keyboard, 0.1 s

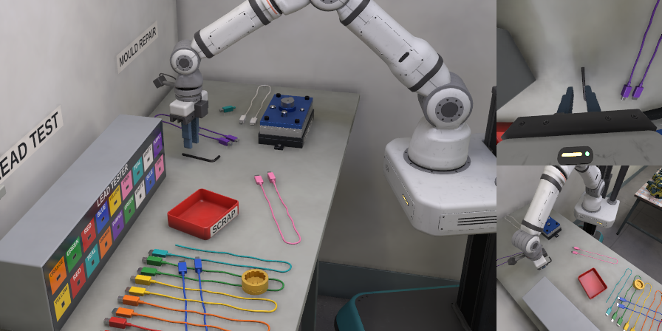R -151 826 1611, 0 100 0, 44 0 90, 22. Camera 881, 0 49 87, 100 1 0

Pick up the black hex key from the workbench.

> d5 f4
